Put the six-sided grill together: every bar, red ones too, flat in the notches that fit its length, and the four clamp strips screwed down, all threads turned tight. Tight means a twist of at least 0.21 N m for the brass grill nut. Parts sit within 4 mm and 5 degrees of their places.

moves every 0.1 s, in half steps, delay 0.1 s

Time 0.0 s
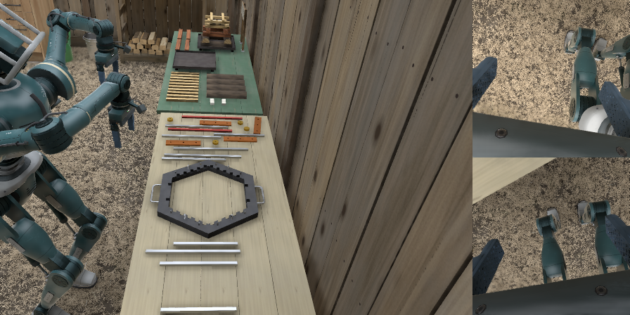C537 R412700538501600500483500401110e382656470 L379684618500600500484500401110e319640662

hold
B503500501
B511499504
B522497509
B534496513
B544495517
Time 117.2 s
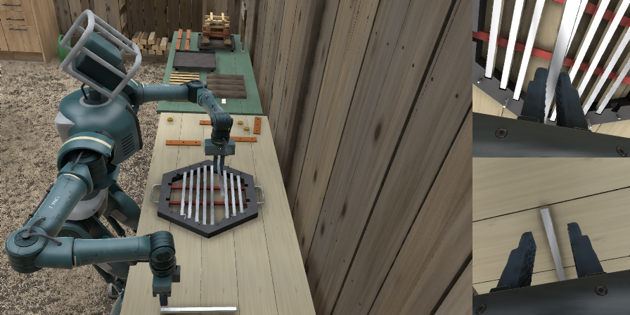C537 R466747409500600501493499600036e393684394 L498735541499600501401499487012e470686610

hold
L502498498
hold
hold
R525510502500500500490 L498530500
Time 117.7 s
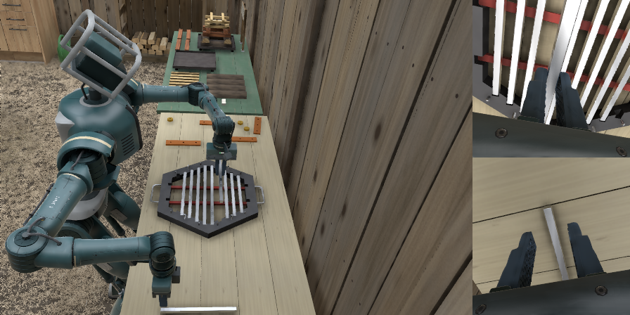C537 R466747408500600500494500600036e393684394 L500734536500600500400500494012e472685605

R553522503 L498564502
R576530503500500498500 L502586502
R584534504 L502586500
R582532502 L498564500
R571532502 L500540500
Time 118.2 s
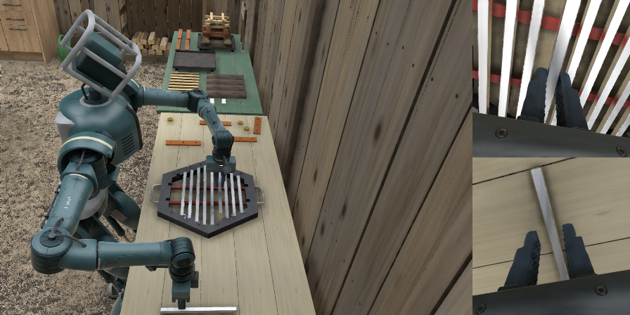C537 R481753409500600500494500600026e409683394 L500752536500600501400500494012e471694605

R541532501 L500522500
R512532500 L500514500
R500526500 L498512500
R498518500 L500514500
R500508500 L500508500
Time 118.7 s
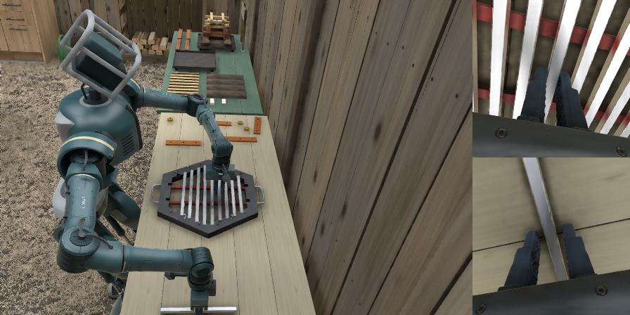C537 R491762409500600500494500600026e421683395 L500759536500600501400500494012e470698605

hold
hold
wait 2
R498500500500500500474 L500500500500500500510
L500500500500500500506
hold
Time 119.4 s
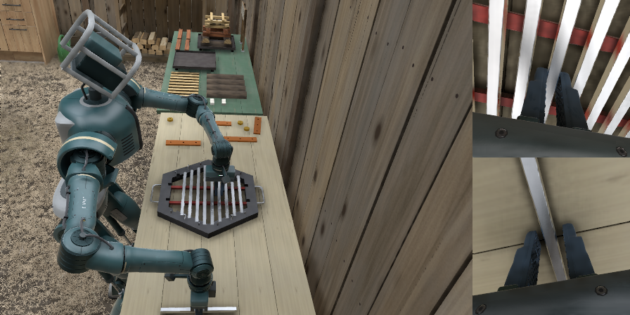C537 R491763409501600500494500600025e421684396 L500761536500600500400500494012e470699605

hold
hold
hold
R500496500 L500496500
R502476500 L500474500e503482504
R502448500 L498448502e504468510
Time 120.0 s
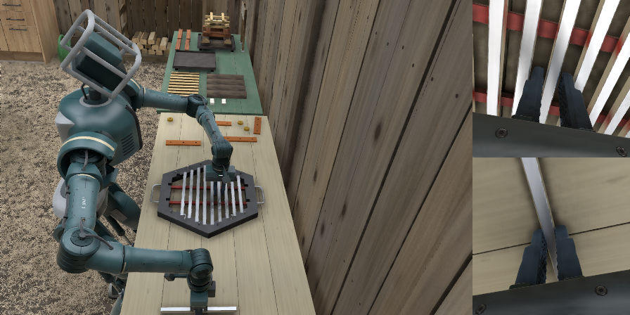C537 R491763409501600500494500600012e421684395 L500760536500600501400500494018e470699605

R501418504 L491426518e500462524
R498400511500498500500 L484414537500498500500e493460544
R495402531500492500500 L474426561500488500500e483466564
R489418553500482500500 L465448581500476500538e471476578
R485442578500472500500 L459472594500462500500e457490591
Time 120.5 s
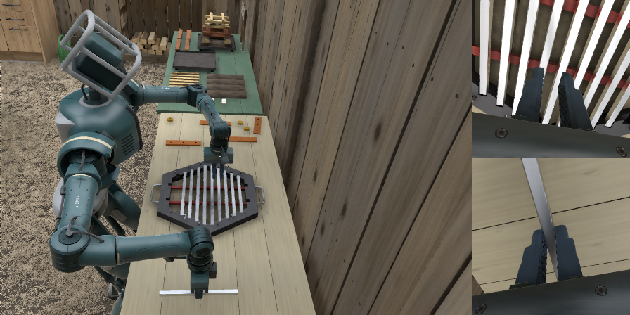C537 R490742412501600500491500600012e417682395 L496742544501600500401501490018e469689614

R482466594500466500500 L458488599500450502500e448496590
R479484603500462500500 L456500599500446502500e438502590
R479494603500462500500 L456504599500446500500e430498587
R479498603500462500500 L454508597500448502500
R477498603502462502500e550484518 L452508598500448502500
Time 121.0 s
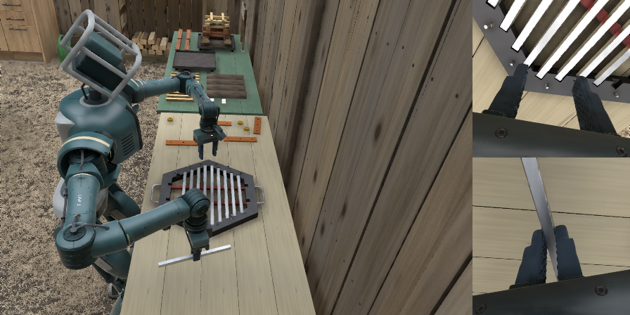C537 R485733438501600499460501592012e422680396 L485738570501600500415501448053e453688639

R475498604502464502500e556480521 L451508596500448502500
R475498604500464500500e563490524 L451510594500448500500
R475500602500462500500e571494533 L449512594500448500500
R475500602502462500500e574486542 L449510594500448502500
R473498602502462500500 L447510592500448502500
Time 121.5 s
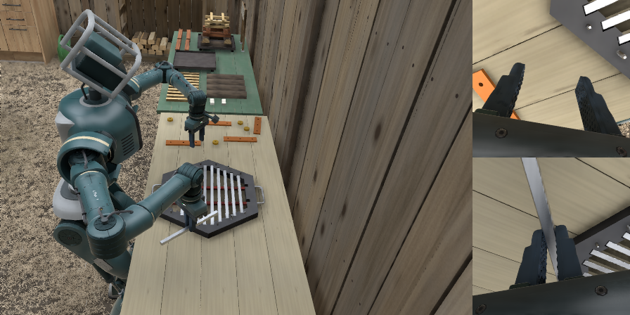C537 R478733466501600499430501572012e439677402 L471741597501600500451500413056e426686657

R473498602500462500500 L447512590500448500500
R471498602500462500500 L450512588500450500500
R471498600502464502500 L455512579500454500500
R471498600502464502500e571486585 L462510561500464500500
R471498600500462500500 L473508543500476502500
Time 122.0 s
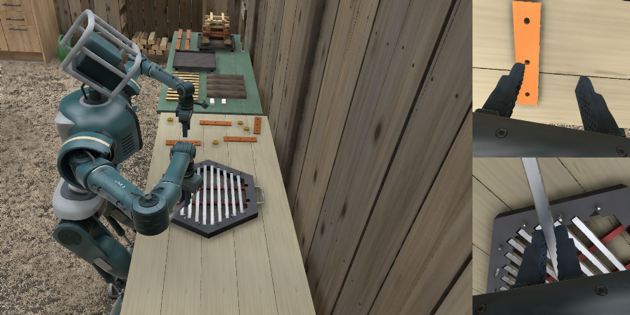C537 R470733494501600500409501543012e461674420 L457744621501600500497500400056e395681663

R471498600500462500500 L486504525500488502500
R470498598502464500500 L495502509500496500500
R469500593502466500500 L500500500
R472498586502468500500
R477498569500474500500
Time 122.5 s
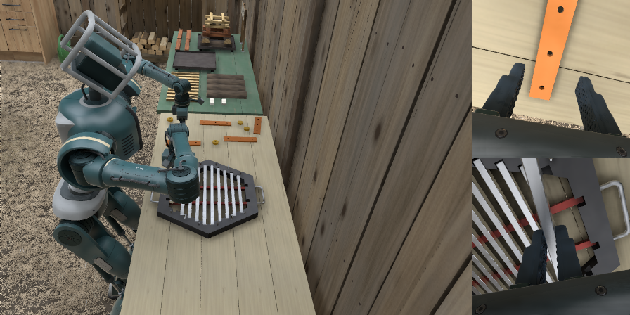C537 R462733522501600500400501509012e476672448 L453745627500600500508500400056e387680662

R484498547500482500500
R492498524502490500500
R497498507
hold
hold
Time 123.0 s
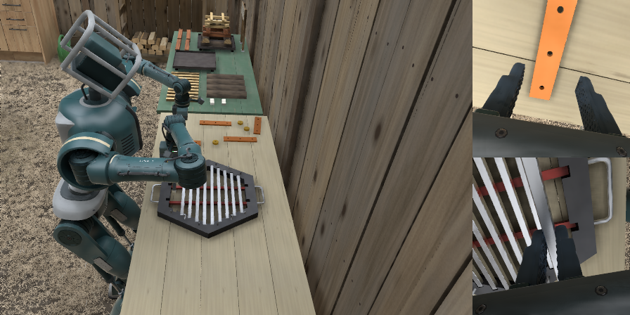C537 R458733533501600501400501494012e479672461 L453745627500600500508500400056e387680662

R500532502
R500566502e504528510 L500504500500500500494
R500586500498500500500 L500524502
R500586500 L500546502
R500564500 L500560502
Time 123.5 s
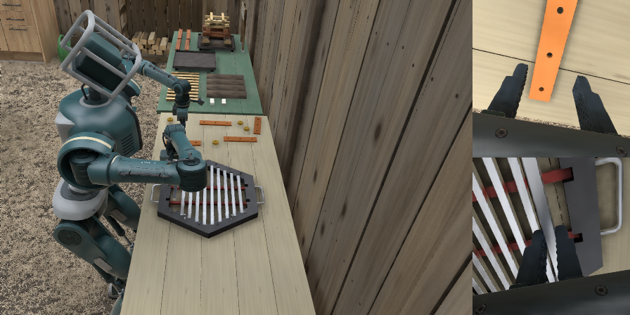C537 R458745533501600500400501494012e480678462 L453747627500600500508500400050e388680662

R500540500 L500564502
R500524500 L500554500
R500516500 L500540500
R500514500 L500526500
R500516500 L500516500
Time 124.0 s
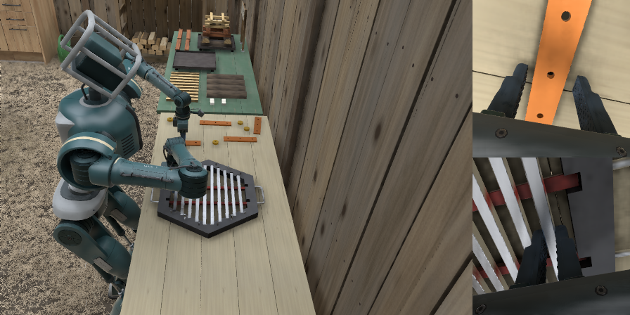C537 R458757533501600501400501493012e480685464 L453762627500600500508500400050e392681663

L500508500
hold
L500500500
R500500500502500500500
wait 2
R500500500500500500510 L500500500500500502460
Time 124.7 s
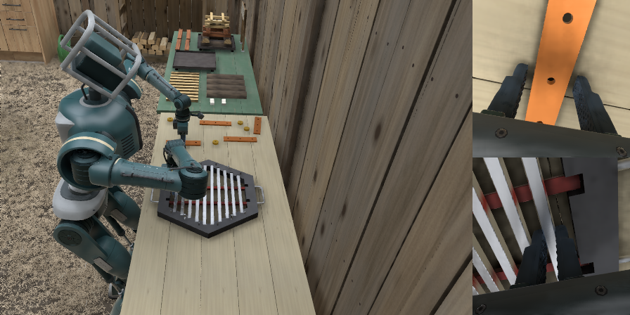C537 R458759533501600500400501494012e480686464 L453764627500600500508500400050e392682663

R500500500502500500506 L500500500500500502460
L502500500500500500460
L500500500500500500463
hold
hold
R500496500 L500494500
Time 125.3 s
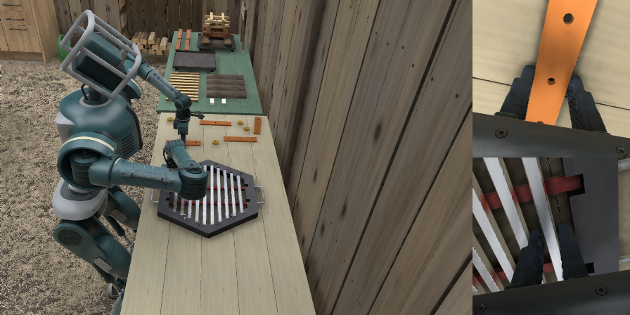C537 R458759533501600501400501494018e480686464 L453764627499600500508500400036e393682663

R500474500 L500474500
R501446496 L500446500
R504420485 L502416498
R507406472 L505398491
R516412449 L517402471500494500500
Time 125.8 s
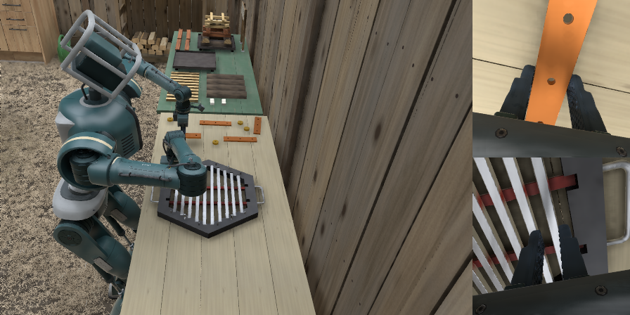C537 R459746531501600501400501494018e480680461 L453750627499600500508500400036e390680663

R524428425 L532418450500486500500
R529452408498500502500 L544444427500480500500
R529474400 L548468411500476500500e616516492
R531488395 L544486401500474500500e623512481
R530498393 L533494397500472500500
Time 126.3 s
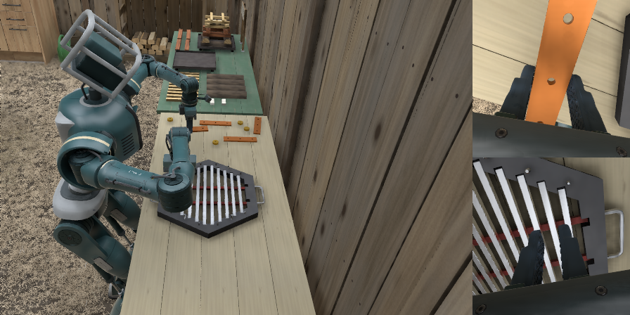C537 R466731508501600501400501494018e471671436 L464734609499600500525500403036e407683662

R528500392 L518498393500472498500
R528500392e418508413 L508498393500472498500
R526500394e413510420 L497498399498474500500
R526500392e411512432 L492498408498476500500
R524502392e413512444 L489498427500482500500
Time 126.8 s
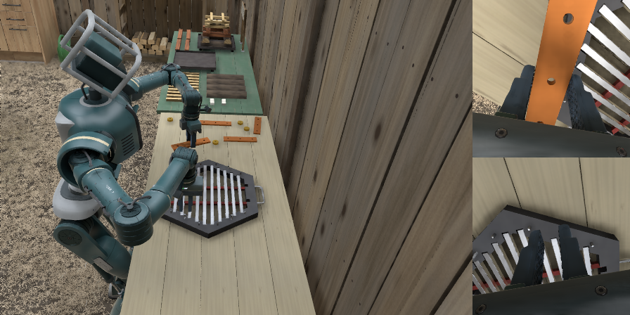C537 R474731479501600501400501494018e450674410 L467734580500600500548500413036e437687651

R524500392 L491498447500486500500
R522500391 L495498472
R522500391
R520500393
R520500393
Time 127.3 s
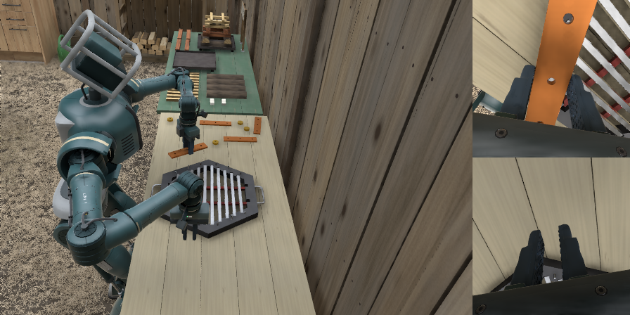C537 R480731448500600500400500494018e427678397 L465734570500600500556500417036e448688643

R519500397500500500500
R517500408
R511500425
R509500446
R505500471
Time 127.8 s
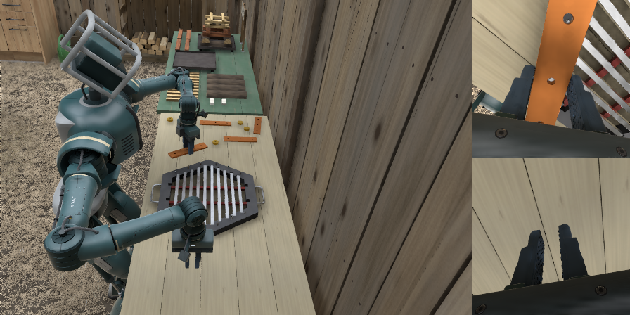C537 R484731424500600501400500494018e416681394 L466734571500600500556500417036e448688643

hold
hold
hold
hold
L500520500
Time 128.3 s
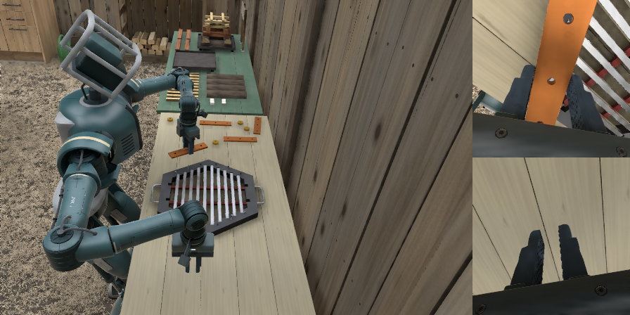C537 R485731421500600500400500494018e415681394 L466734571500600500556500417036e448688643

L498546500
L498560500
L500560500500500498500
L500548500e496516499
L500534500
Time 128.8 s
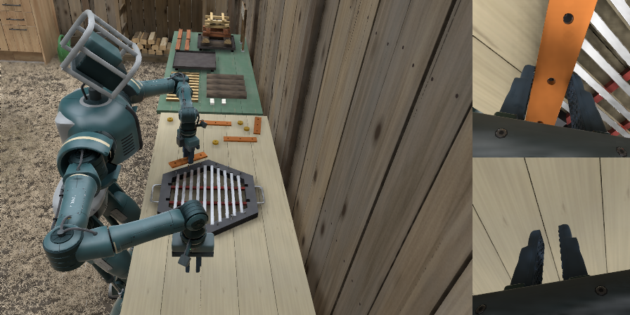C537 R485731421500600500400500494018e415681394 L465748571500600500555500417036e447694643

L500522500
L500516500
hold
hold
hold
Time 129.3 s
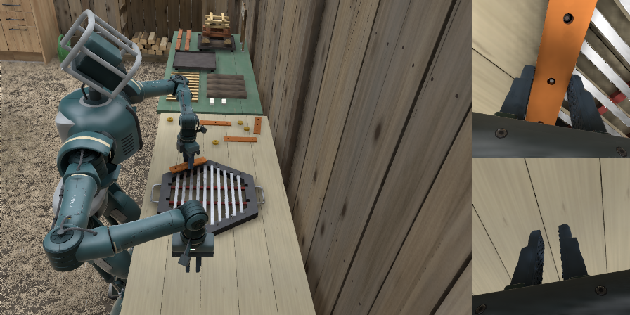C537 R485731421500600500400500494018e415681394 L465753571501600500555500417036e446696643

hold
L500510500
L500522500
L498520500
L500514500500500500510
L500508500500500500509
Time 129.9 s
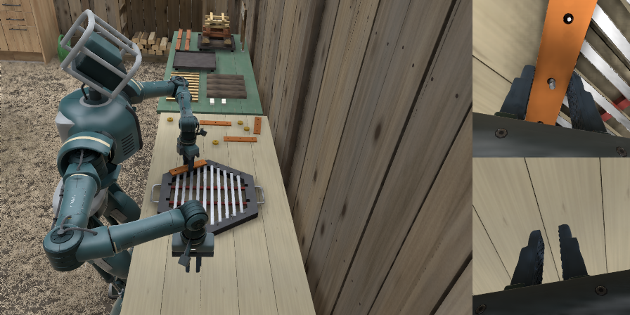C537 R485731421500600500400500494018e415681394 L465757571500600500555500417037e446698643

hold
hold
L500496500
L500476500
L501452504
L504432522
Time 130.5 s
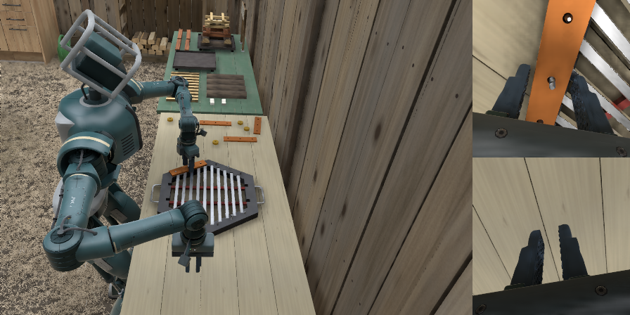C537 R485731421500600500400500494018e415681394 L465756571501600500555500417045e446697643

L509424543
L515438566500504500500
L518458584500508500511
L520476594500512500500
L523490598502514500500
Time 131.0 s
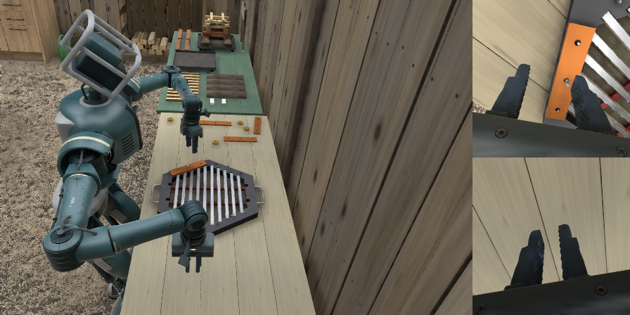C537 R485731421500600500400500494018e415681394 L468739585501600500553500415050e435688652

L523500600502516502500
L523504600500516500500
L523504598500516500500
L523504598502516500500
L525506597502516500500
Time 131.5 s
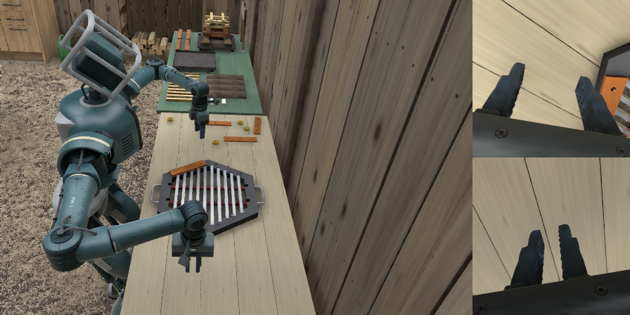C537 R485731421500600500400500494018e415681394 L474738612500600500540500408056e417685660

L523508600500516500500
L523508600500516500500
L523508598502516498500
L525508597502516498500
L523510600502518500500
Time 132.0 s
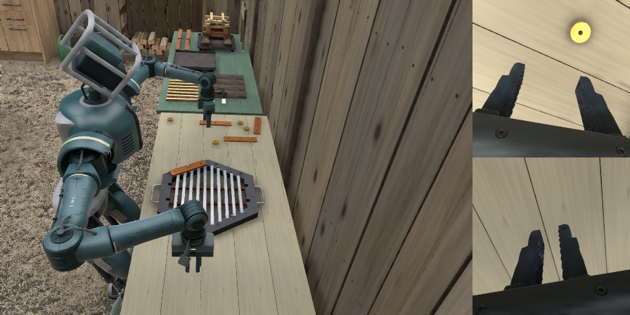C537 R485731421500600500400500494018e415681394 L481740639500600500526500404056e409684662

L523510600500518500500e508496501
L523510598500516500500e514498498
L523510589502514500500e522502496
L520512582502514500500
L517508566502512498500
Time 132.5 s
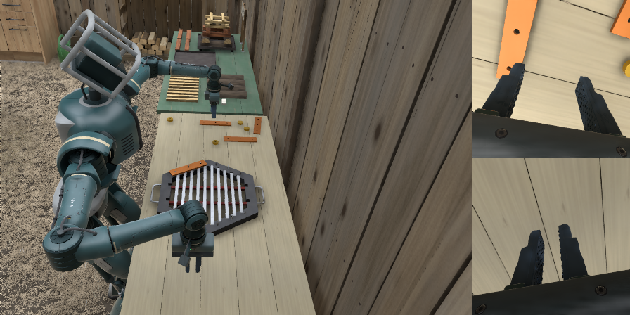C537 R485731421500600500400500494018e415681394 L486743666500600499511499401056e412684662

L512506547502508500500
L508504525
hold
L500500500
hold
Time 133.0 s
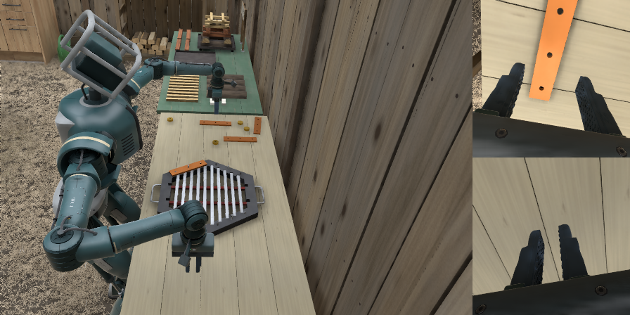C537 R485731421500600500400500494018e415681394 L489745677500600500505500400056e416685660

L500504500500500500494
L500524500
L498546502
L498562502
L500564502
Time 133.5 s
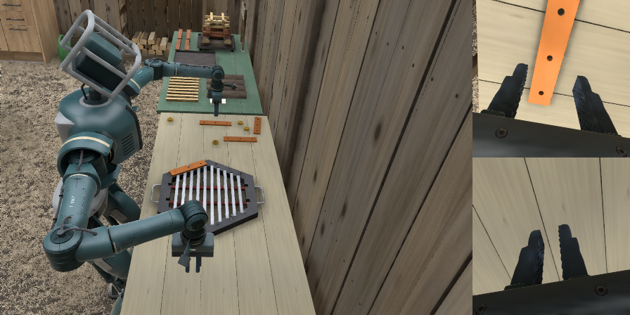C537 R485731421500600500400500494018e415681394 L489750678500600500505500400050e416687660

L500554500502502502500
L500540500
L500528500500500500500
L500518500
L500508500
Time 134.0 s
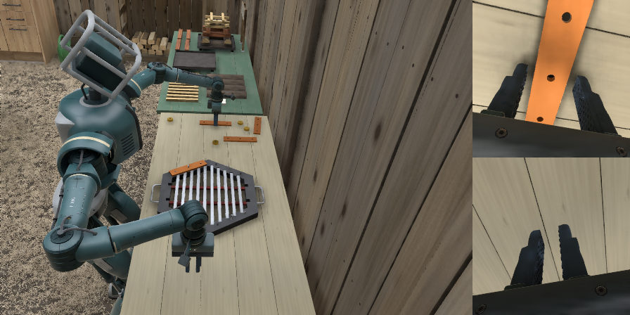C537 R485731421500600500400500494018e415681394 L489763678499600501504501400050e418690659

hold
hold
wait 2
L500500500500500500460
L500500500500500500460
L500500500500500500460
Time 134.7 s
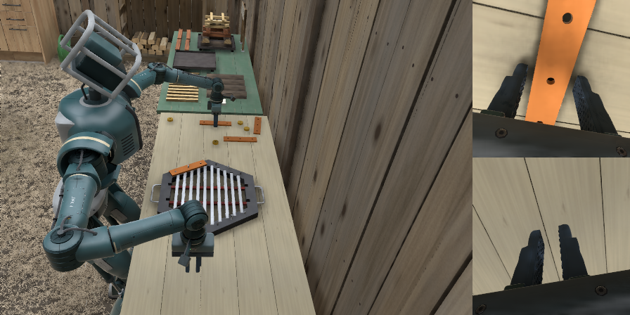C537 R485731421500600500400500494018e415681394 L489764678499600501504501400048e418691659

L500500500500500500461
hold
hold
L500496500
L500474500
L500444500
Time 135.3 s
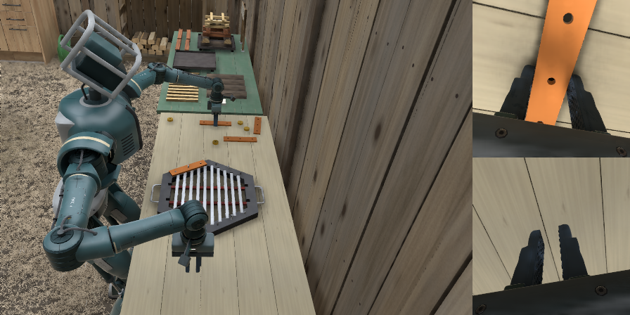C537 R485731421500600500400500494018e415681394 L489764678499600501504501400036e418691659

L500414498
L498396490
L496398466500502500500
L494416440500504500500e483476507
L490444417500506500500e481482505
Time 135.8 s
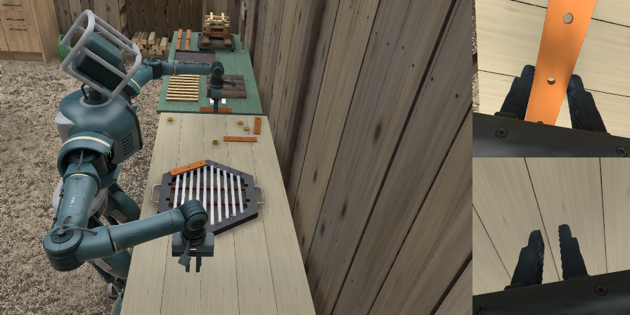C537 R485731421500600500400500494018e415681394 L488740673499600501504501400036e415685661

L487470399500508500500e486492502
L487486391500510500500e494498501
L487494389498510500500e504500499
L489498388498510500500e512502498
L489500386498510500500e523504494
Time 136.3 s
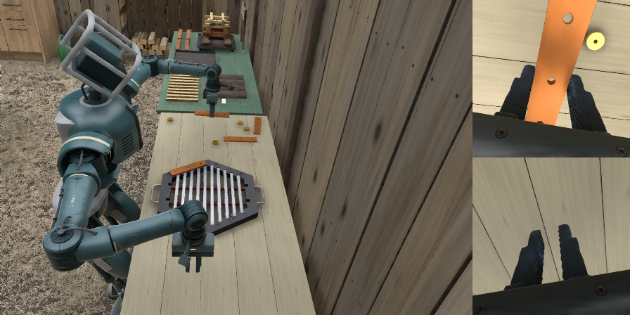C537 R485731421500600500400500494018e415681394 L485734645500600501496501400036e412683662

L489500386498508500500e531502493
L487500389498508500500
L487498391498510500500
L487500391500510500500
L489498390500508500500
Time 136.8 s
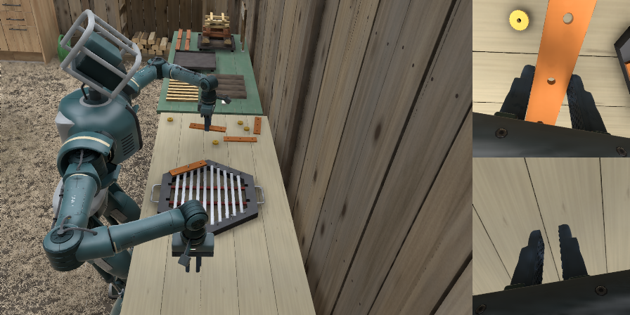C537 R485731421500600500400500494018e415681394 L482734614500600501487500401036e420684659

L489498390498508500500
L487498391498510500500e571502463
L487498391500510500500e577498454
L489498390500508500500
L490498392498508500500
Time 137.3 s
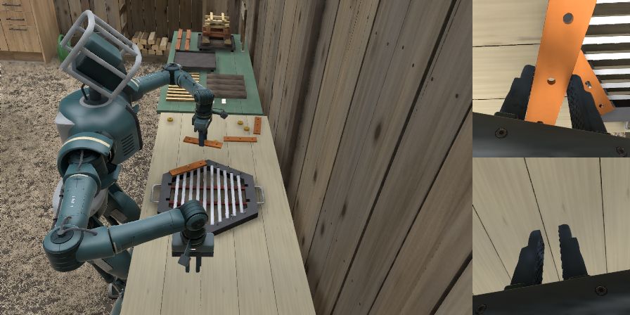C537 R485731421500600500400500494018e415681394 L479734584500600501479501402036e440686650

L488498393498510500500
L488498393500510500500
L488498393500508500500
L490498392500508500500
L489498390498510500500
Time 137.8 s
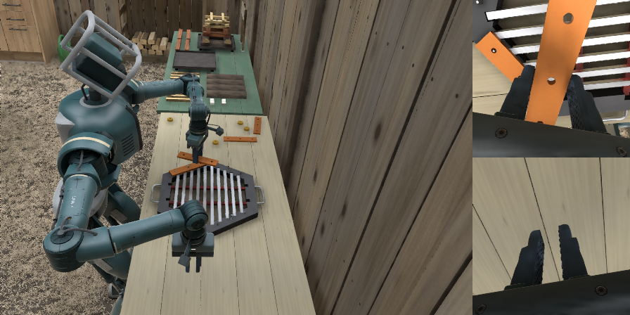C537 R485731421500600500400500494018e415681394 L476734554500600501471501404036e460687629

L487498391498510500500e546494401
L487498391500508500500e538494400
L487496391500508500500e530494393
L487498391498510500500e521496395
L490496392498510498500
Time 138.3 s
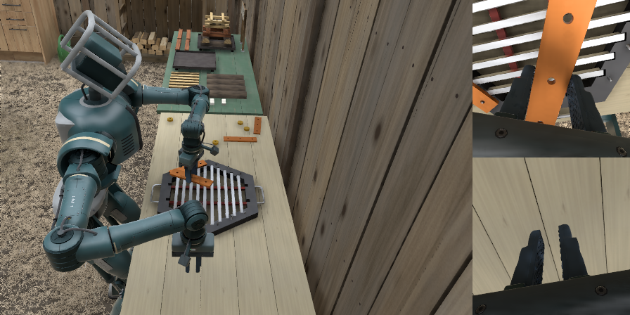C537 R485731421500600500400500494018e415681394 L473734523499600501463501407036e473687601

L491496400498508498500
L490498408500508500500
L493498426500506500500
L495498446
L500498474498502500500
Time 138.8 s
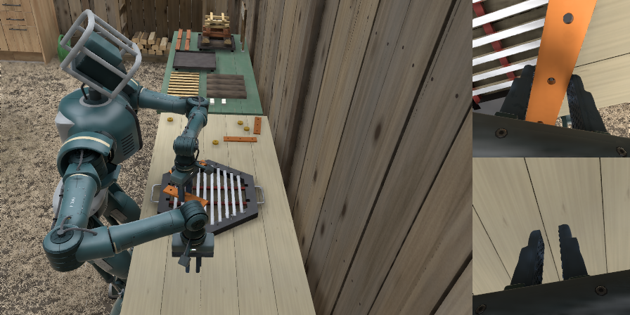C537 R485731421500600500400500494018e415681394 L470734499500600501457501410036e473686575

L501498494
hold
hold
L500520500
L500546500
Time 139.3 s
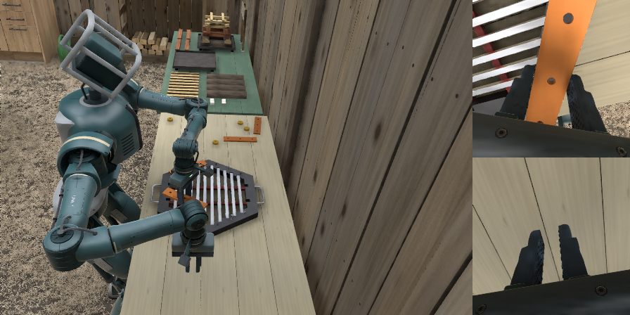C537 R485731421500600500400500494018e415681394 L470735496500600500456500410036e473686572

L500560500
L500560502
L500548500
L500534500e498512502
L500522500e500504498
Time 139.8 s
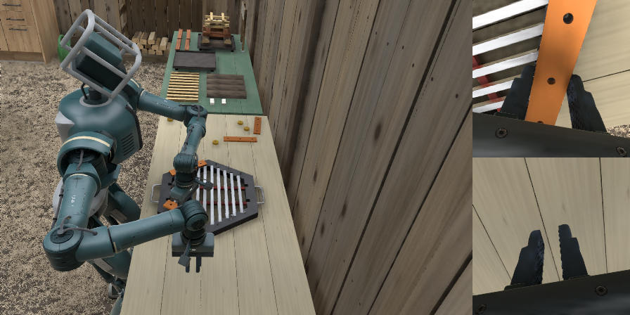C537 R485731421500600500400500494018e415681394 L470750497500600500456500410036e472694572

L500514500
hold
L500500500
L500498500
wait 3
L500510500
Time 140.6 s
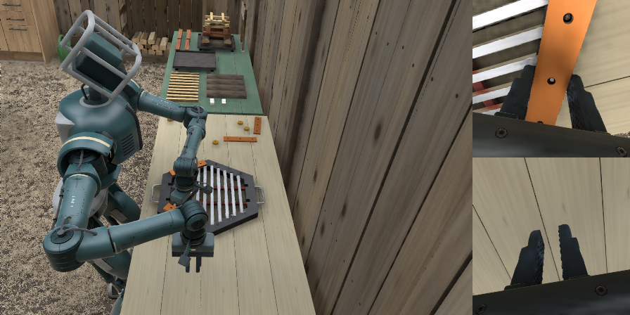C537 R485731421500600500400500494018e415681394 L470753497500600500456500410036e472695572

L500522500
L500520500
L500514500500500500510
L500506500500500500509
hold
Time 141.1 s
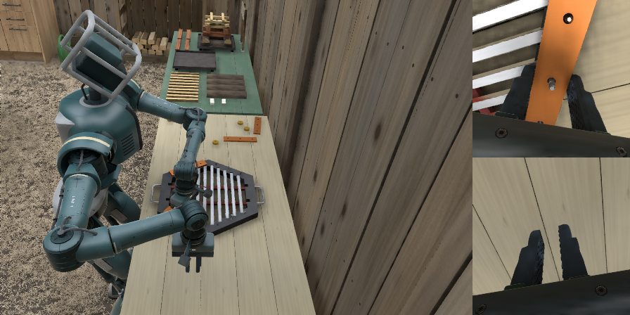C537 R485731421500600500400500494018e415681394 L470757497500600500456500410039e472697572

hold
L500496500
L500474502
L501448506
L507428527
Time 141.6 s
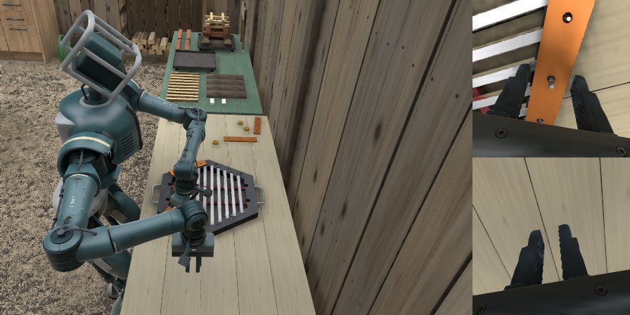C537 R485731421500600500400500494018e415681394 L470755497500600500456500410045e472696572

L513422553
L521438577500504500500e511460573
L528462595502510500511e505470588
L530480602502514500500
L530492606500516500500
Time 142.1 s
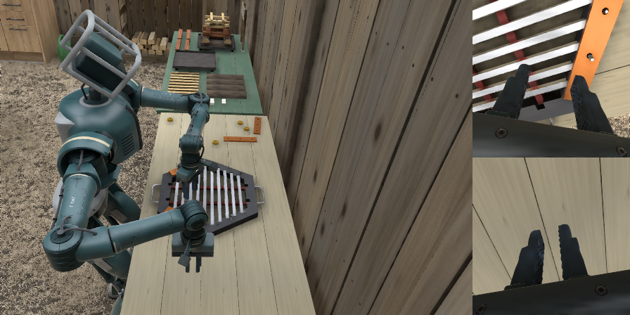C537 R485731421500600500400500494018e415681394 L475738513500600500453500412045e474687588

L530500606500516500500
L530502606500516500500
L530502606500516500500
L530504606502518500500
L530504606502518500500
